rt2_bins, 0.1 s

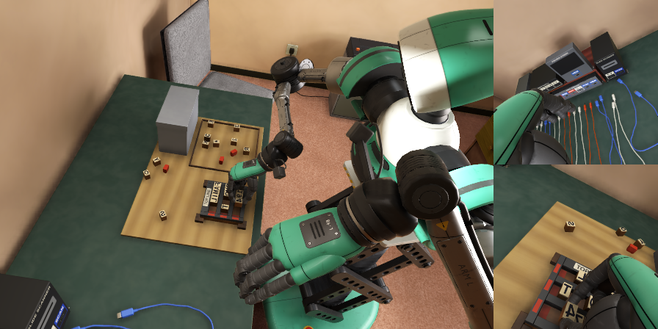R 393 -86 72, 7 25 -97, 96 -29 0, 8, tips 15 30 124, 16 60 125, 7 45 63, -10 42 56, -22 41 51. L 437 301 450, 0 0 -100, -100 0 0, 96, tips 15 12 123, 21 -106 124, 4 -106 125, -13 -107 122, -28 -104 102. Base. Camera 583 499 902, -21 -64 -74, -98 18 12

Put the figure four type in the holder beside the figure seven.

0 128 128 126 128 128 128 255 128 128 128 128 128 128 128 128 128 128 128 128 128 128 128 128 128 128 128 128 128 0 128 128 128 128 128 128 128 128 128 128 128 128 128 128 128 128 128 128
